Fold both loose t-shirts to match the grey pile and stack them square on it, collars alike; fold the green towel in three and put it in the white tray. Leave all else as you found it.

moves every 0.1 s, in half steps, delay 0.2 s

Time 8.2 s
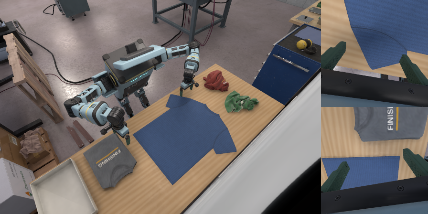C553 R437726363493599492425500566110e373689397 L552767489500600500422500438110e572708564

L500498500
hold
hold
R500498500
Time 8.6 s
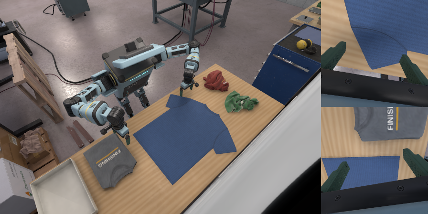C553 R437726363493599492425500566110e372688397 L552767489500600500422500438110e571707564

R499502503500498500460 L498500501500500500460
R502520515497486499460 L492506505500500500460
R505538530496474500460 L483514511500500500460
R505546537494468502460 L478516514500500500460
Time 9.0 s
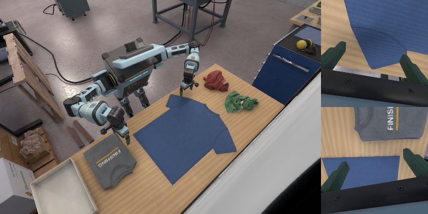C553 R437726363493599492424500566108e372688397 L552767489500600500422500438105e571707564

R506548539493466500469 L476518515501500502472
R506548539496466500500 L478518514
R504550540496468500500 L477518512
R505548537496468500500 L477516512
